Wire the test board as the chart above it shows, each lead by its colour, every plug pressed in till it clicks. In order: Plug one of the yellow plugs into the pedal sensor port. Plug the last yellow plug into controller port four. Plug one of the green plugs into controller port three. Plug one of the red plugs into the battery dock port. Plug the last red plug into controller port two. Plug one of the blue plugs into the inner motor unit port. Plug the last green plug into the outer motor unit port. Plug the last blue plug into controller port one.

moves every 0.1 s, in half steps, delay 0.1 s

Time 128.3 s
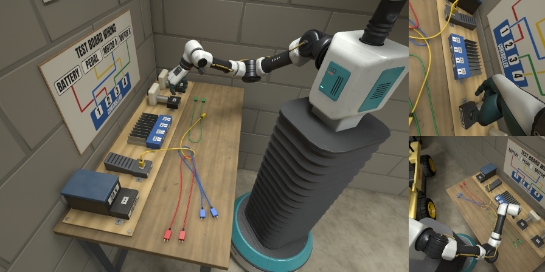C543 R480654494505594533411519459020t515522624i515572625m506543574r490540566l479539560e571632506

R523524517524548511500
R526534510523548513500
R530544501524550511500
R538548489524550511500
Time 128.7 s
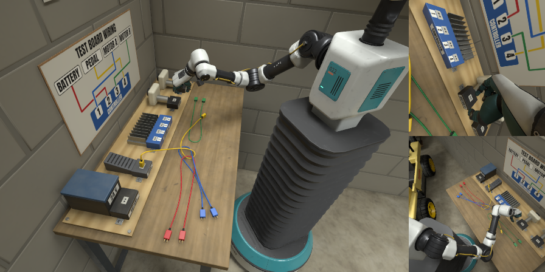C543 R485660498510589545401514493020t515522624i515572625m506543574r490540566l479539559e576643495

R548552469525548508500
R555554453528546507500
R563552432531542506500
R566548421531536504500
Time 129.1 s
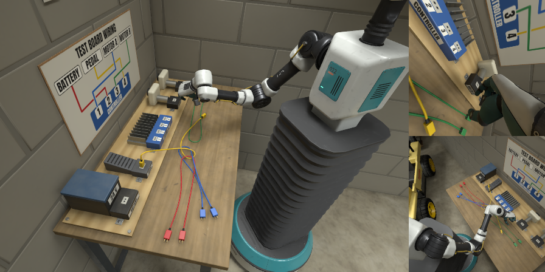C543 R493669494520583552403508524020t515522624i515572625m506543574r490540566l479539559e580651479

R556542438525524503500
R541536469517514501500
R527528499
R515520511
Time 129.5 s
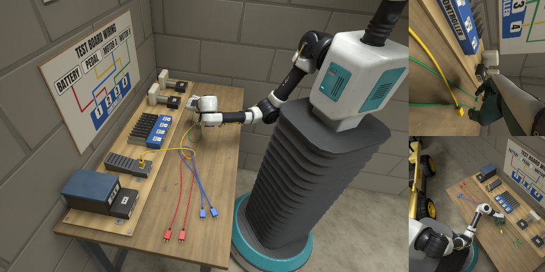C543 R504678482528574561409500542020t515522624i515572625m506543574r490540566l479539559e588656461

R507510512
hold
R503498499
hold
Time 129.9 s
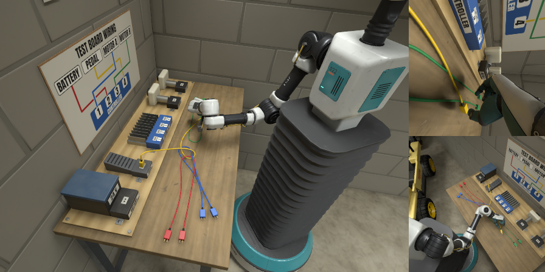C543 R506681484529573561410500543020t515522624i515572625m506543574r490540566l479539559e590657462

hold
hold
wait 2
R498498504498502495500t500505500i500496500
R497500512494504488500
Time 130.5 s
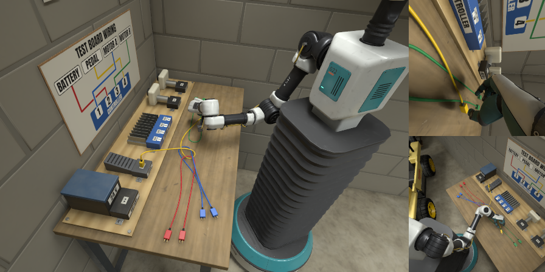C543 R506682485530573561410501543019t515523624i515571625m506543574r490540566l479539559e590657462

R496502518492506485500
R496504518489508481500t500503500i500496500
R499508521485510475500t500504499i500496499
R500510524482512472500t502516496i502484496m500500498r500501498l500501498
